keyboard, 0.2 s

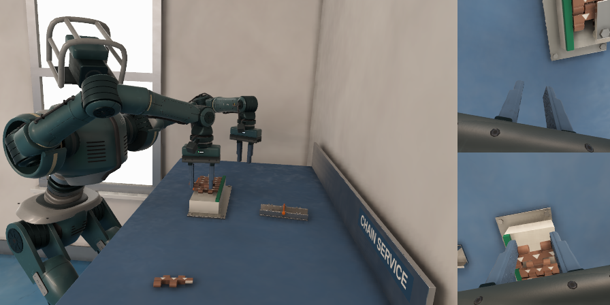R -67 348 1058, 2 100 0, -100 2 3, 47. L 74 333 1340, 0 100 1, -87 0 48, 30. Base. Camera 446, 1 23 97, 100 -5 0

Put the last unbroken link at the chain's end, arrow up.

R> d5 f6 w13 e2 x10
